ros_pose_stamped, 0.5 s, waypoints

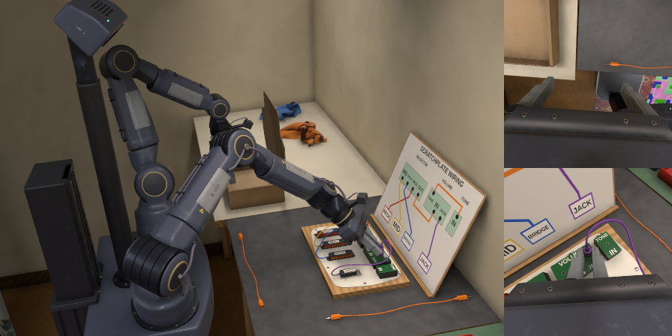R 646 -3 76, 62 -35 -70, -50 -87 -1, 12. L 288 360 198, 8 0 -100, 0 -100 0, 110. Base. Camera 160 -1200 975, 11 89 -44, 98 -17 -8
right_pose: {position: {x: 0.6458, y: -0.0029, z: 0.0759}, orientation: {x: 0.891, y: -0.238, z: 0.375, w: 0.097}}
right_gripper: {position: 0.0124}
left_pose: {position: {x: 0.2885, y: 0.3598, z: 0.1984}, orientation: {x: 0.999, y: -0.001, z: 0.042, w: 0.001}}
left_gripper: {position: 0.1100}
base: {forward: 0.0000, left: 0.0000, turn_left: 0.000}

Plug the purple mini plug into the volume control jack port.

right_pose: {position: {x: 0.6445, y: -0.0023, z: 0.0682}, orientation: {x: 0.893, y: -0.239, z: 0.370, w: 0.097}}
right_gripper: {position: 0.0003}
left_pose: {position: {x: 0.2884, y: 0.3597, z: 0.1984}, orientation: {x: 0.999, y: -0.001, z: 0.042, w: 0.000}}
base: {forward: 0.0000, left: -0.0002, turn_left: 0.000}
